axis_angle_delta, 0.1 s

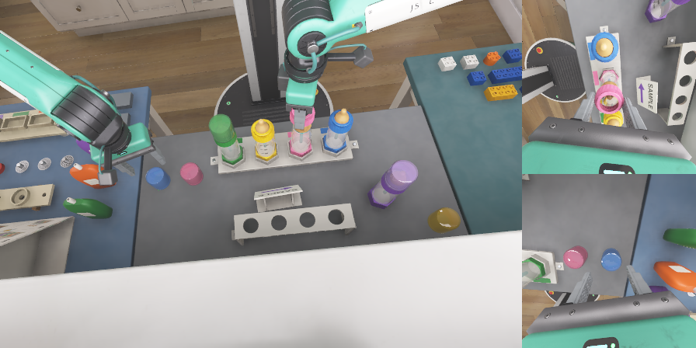R 488 -322 100, -1 1 -100, 26 -97 -1, 65. L 451 48 178, 0 -1 -100, 96 -29 1, 51. Base. Camera 792 -22 672, -39 -5 -92, 9 99 -9

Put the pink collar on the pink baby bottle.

right position: 0.1 -0.5 -2.3; rotation: -0.46 -0.72 0.52 0.9
left position: 0.0 0.0 0.0; rotation: 0.30 0.28 -0.91 0.1; gripper: 4.5
base: 0.0 0.0 0.0
